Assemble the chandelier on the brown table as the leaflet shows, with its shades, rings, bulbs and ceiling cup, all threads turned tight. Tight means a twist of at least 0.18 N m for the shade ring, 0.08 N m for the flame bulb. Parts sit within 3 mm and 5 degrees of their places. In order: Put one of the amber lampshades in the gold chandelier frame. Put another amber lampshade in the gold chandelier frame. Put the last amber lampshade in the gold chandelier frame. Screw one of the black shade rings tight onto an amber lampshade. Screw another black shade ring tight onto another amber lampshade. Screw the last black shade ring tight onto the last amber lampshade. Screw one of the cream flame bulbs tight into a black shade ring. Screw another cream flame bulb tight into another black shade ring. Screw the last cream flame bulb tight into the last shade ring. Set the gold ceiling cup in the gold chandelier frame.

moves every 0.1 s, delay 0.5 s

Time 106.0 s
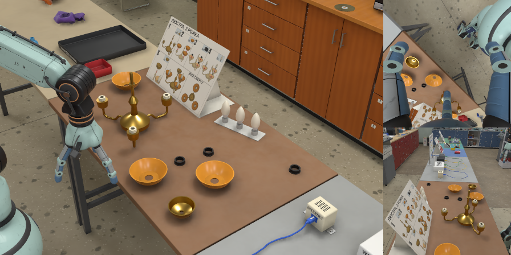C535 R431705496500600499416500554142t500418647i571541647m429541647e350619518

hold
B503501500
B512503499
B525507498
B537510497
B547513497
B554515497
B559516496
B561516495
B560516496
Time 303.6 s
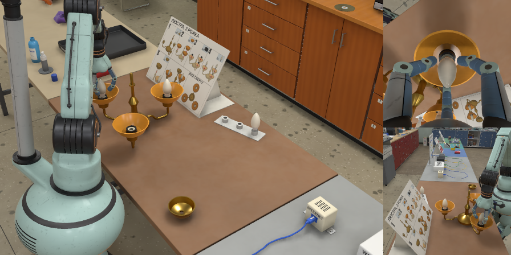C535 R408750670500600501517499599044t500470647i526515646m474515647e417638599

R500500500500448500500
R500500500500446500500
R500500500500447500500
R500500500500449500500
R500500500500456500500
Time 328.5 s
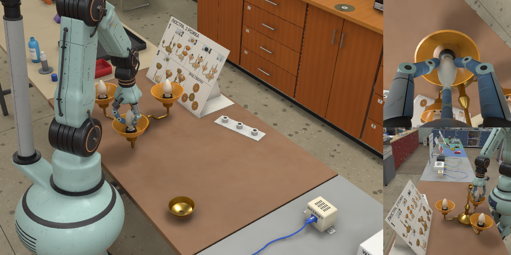C535 R442750615500600500452500587030t500477646i520511646m480511646e425621561

R500501500499553500500
R500501500499552500500
R500501500500553500500
R500501500500552500500
R500501500500553500500
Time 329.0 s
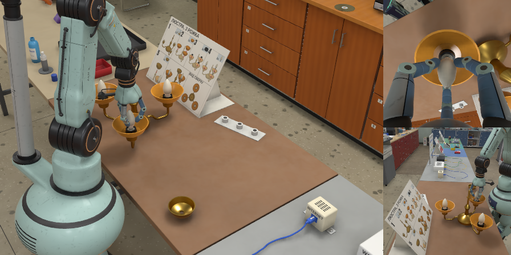C535 R442750615500600500554500584030t500477646i520511646m480511646e425621561

R500501500500552500500
R500501500500552500500
R500501500500552500500
R500501500500553500500
R500501500500553500500
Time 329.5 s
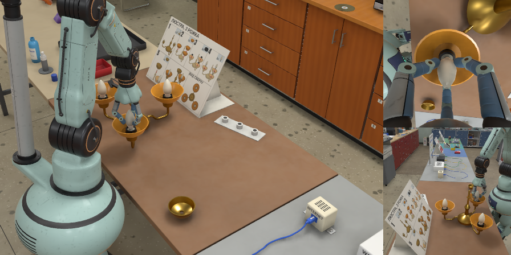C535 R442750615500600500599500511030t500477646i520511646m480511646e425621561

R500501500500552500500
R501501500500551500500
R501501501499545500500
R500501501499535500500
R500501501500520499500
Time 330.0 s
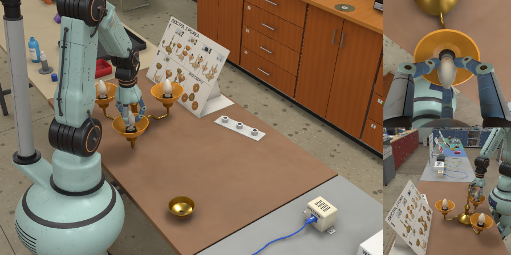C535 R442750615500600500565500424030t500477646i520511646m480511646e425621561

hold
hold
hold
R501501500500498500500t500505498i494496497m507496497
R501501500500496500500t500499500i499500500m501500500
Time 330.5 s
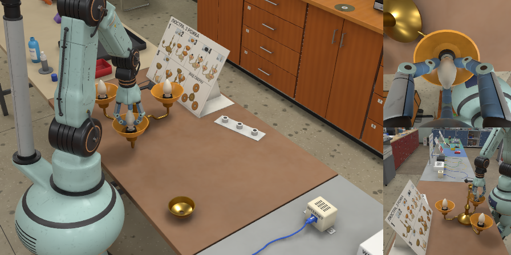C535 R442750615500600500499500400030t500477646i520511646m480511646e425621561

R500501501500493500500t500498500i502501500m498501500
R500501501500488500500t500496500i504502500m497502500
R500501500500477500500t500496500i504502500m497502500
R500500500500465500500
R500499500500455500500i502501500m498502500
